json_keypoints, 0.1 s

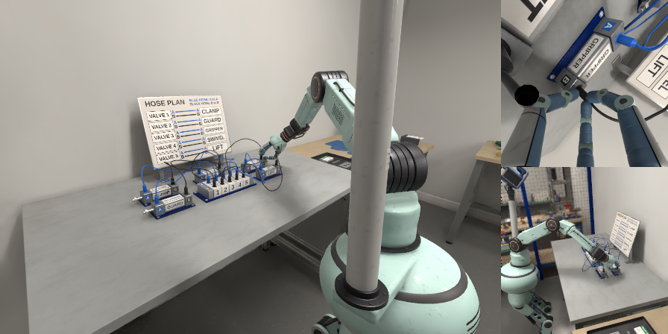R 662 -279 923, 65 29 -70, 68 19 71, 10, tips 0 -18 146, 10 6 144, -6 7 143. Base. Camera -211 589 1321, 70 -62 -36, -66 -75 3
{"arm": {"points": [583.7, -313.3, 1007.1, 651.7, -282.0, 912.1, 672.3, -276.2, 933.7], "thumb": [0.0, -18.1, 146.2], "index": [10.4, 6.5, 143.7], "middle": [-6.2, 6.9, 142.8]}, "base": [0.0, 0.0, 0.000]}

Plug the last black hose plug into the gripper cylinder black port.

{"arm": {"points": [587.8, -310.9, 1011.5, 658.5, -278.5, 919.5, 672.2, -274.7, 933.6], "thumb": [0.0, -17.9, 146.1], "index": [0.8, -0.2, 138.8], "middle": [4.7, -1.0, 135.5]}, "base": [-0.1, 0.0, 0.000]}
